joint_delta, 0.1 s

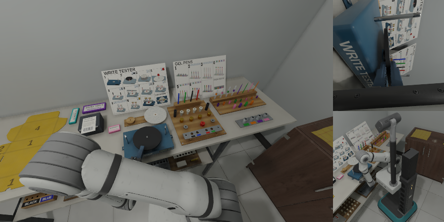R joints -84 52 138 -88 85 -80, 313 276 911, 98 -16 -7, 7 -1 100, 8. Torso joints 514. Base. Camera 3 150 1544, 68 0 -74, 0 -100 0

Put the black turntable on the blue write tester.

R500499500500500499515 B500500500
